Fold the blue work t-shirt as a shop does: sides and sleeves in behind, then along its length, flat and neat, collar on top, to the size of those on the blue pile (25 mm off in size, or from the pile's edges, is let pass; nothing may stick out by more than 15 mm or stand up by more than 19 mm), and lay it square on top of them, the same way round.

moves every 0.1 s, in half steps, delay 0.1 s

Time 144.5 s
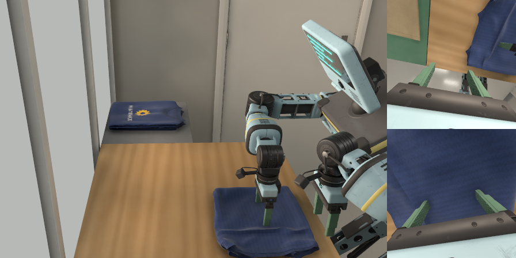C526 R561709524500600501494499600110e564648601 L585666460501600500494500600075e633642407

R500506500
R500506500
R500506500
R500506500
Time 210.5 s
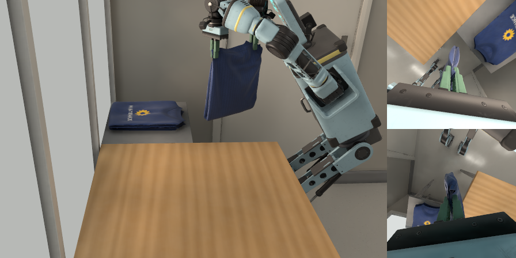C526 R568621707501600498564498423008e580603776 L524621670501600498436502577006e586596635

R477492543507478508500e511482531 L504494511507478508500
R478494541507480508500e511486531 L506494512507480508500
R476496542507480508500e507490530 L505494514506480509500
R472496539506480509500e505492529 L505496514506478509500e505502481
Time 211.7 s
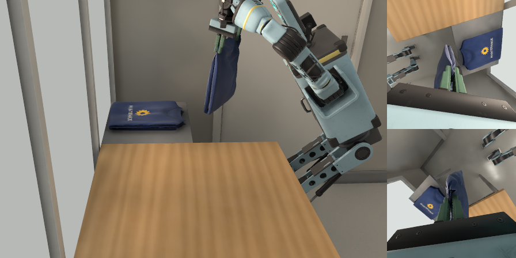C526 R549618732480598508591521464007e582601794 L527619679480598507410479537006e590596626

R463496525506480512500 L499496512506480512500e504500491
R460496522505482514500 L496496512503482515500e503500492
R455496519503484515500 L493496512502484517500e499502494
R451496521502484517500 L489496511502484517500e494506498
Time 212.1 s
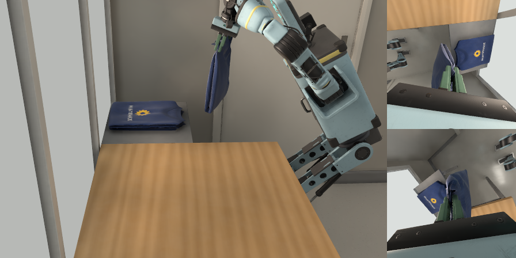C526 R540618737470595507592531477007e582602797 L527618681469595507408469523006e591596624

R450496520501482518500 L484496511502482517500e490510500
R449496517502482517500 L481496511502484517500e488512503
R446494514502484517500 L477494510502484517500e486512505
R443494512502484517500 L474496508502484517500e482514507
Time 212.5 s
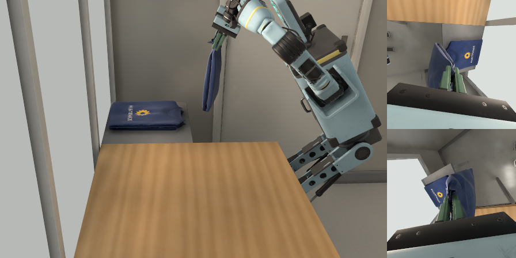C526 R527617742456590503589544491007e581604801 L522617684456590503411456510006e588599625

R443496512502484517500 L474496508502484517500e481514508
R446496509502484517500 L474496508503484515500e481516511
R451496505503486515500e490518503 L474496508502486514500e483516512
R462496504501490511500e490516500 L479496504501490511500e486512509
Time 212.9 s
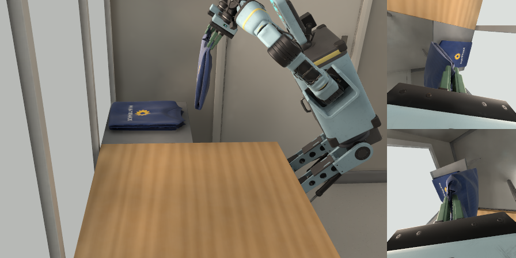C526 R516616743447585499585553501007e579607802 L517616685447585499415447500006e584602627

R474498501501492508500 L485496503501492508500e491508506
R487498500
hold
hold
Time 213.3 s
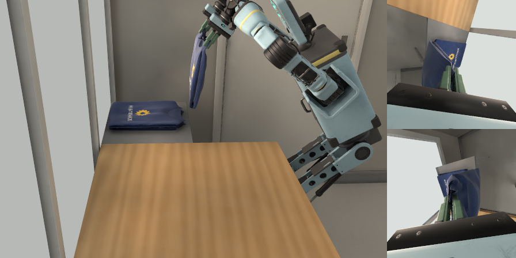C526 R511616744443582497582557505007e579608802 L515616686443582497418443496006e583603628

hold
L498500499
hold
hold
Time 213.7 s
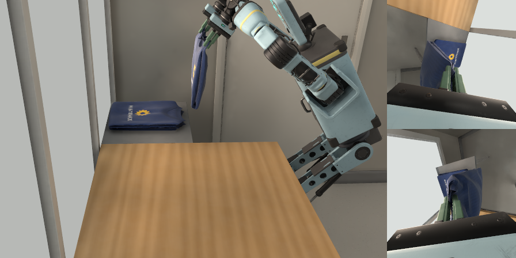C526 R511616743443582497582557505007e579608802 L514616686443582497418443496006e583603628

hold
hold
hold
hold
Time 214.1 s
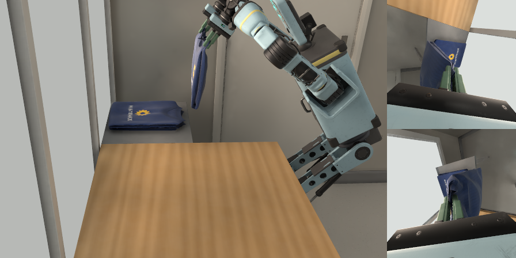C526 R511616743443582497582557505007e579608802 L514616686443582497418443496006e583603628

hold
hold
hold
hold
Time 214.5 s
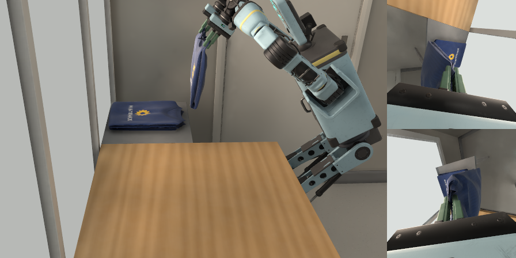C526 R511616743443582497582557505007e579608802 L514616686443582497418443496006e583603628

hold
hold
hold
B506500502
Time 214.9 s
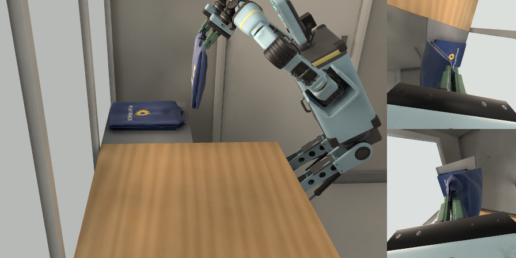C526 R511616744443582497582557505007e579608802 L514616686443582497418443496006e583603628

B519500505
B534501509
R487506500 B546501512
B554501514
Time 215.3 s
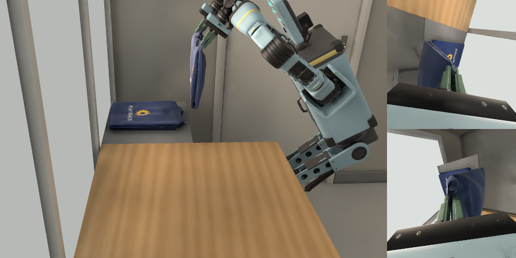C526 R501615741443582496582558507007e564608800 L506615683443582496418443494006e572603626

B557501515
B556502514
B550502513
B539501510
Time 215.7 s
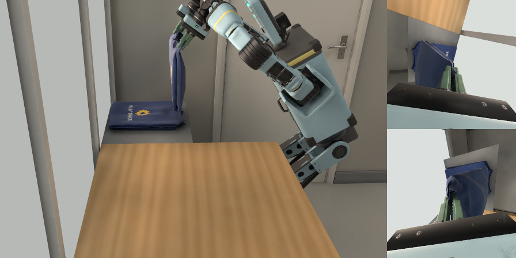C526 R475616733443582493581557510007e536608795 L482616676443582493418443491006e552603621

B525500507
B510500503
hold
hold
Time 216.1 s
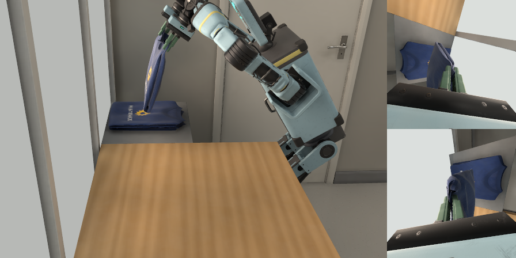C526 R465616730443582493581557512007e528608794 L473616672444582492418443489006e546603620

B492500498
B490500498
hold
hold
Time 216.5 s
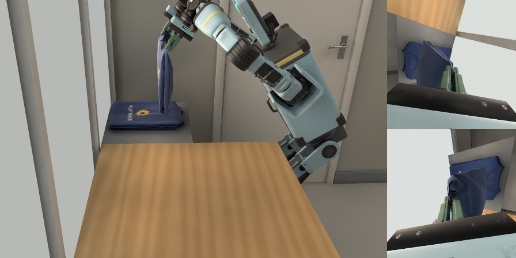C526 R469615730443582493581558511007e531608794 L477615673443582493419443489006e549603620

hold
hold
hold
hold
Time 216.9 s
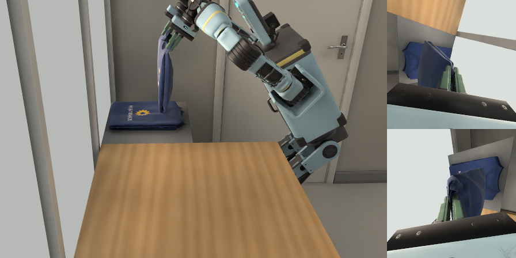C526 R468616730443582493581557511007e531608794 L475616673444582493418443489006e548603620

hold
hold
hold
hold
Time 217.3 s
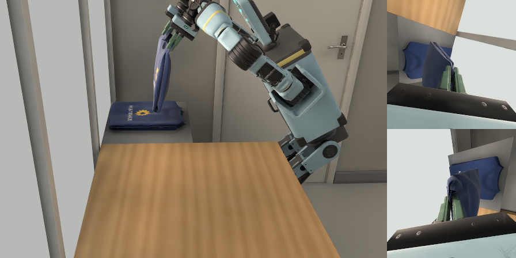C526 R468616730443582493581557511007e531608794 L476616673443582493419443489006e549603620

hold
hold
hold
hold
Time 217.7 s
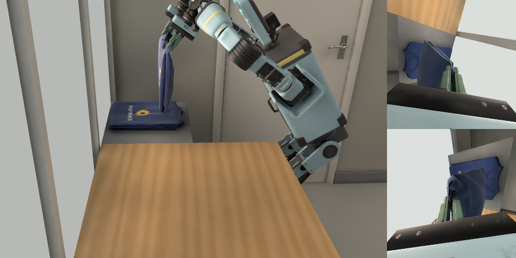C526 R468616730443582493581557511007e531608794 L476616673443582493419443489006e549603620

hold
B499500500
B496500499
B494500498
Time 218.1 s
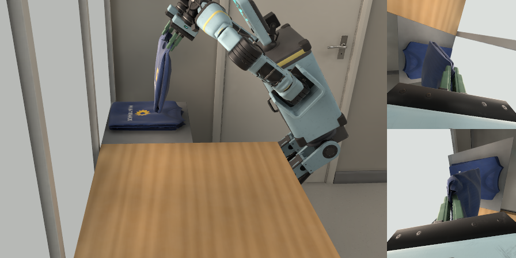C526 R468616730443582493581557511007e532608794 L476616673443582493419443489006e549603621

B495500499
B501500500
hold
hold
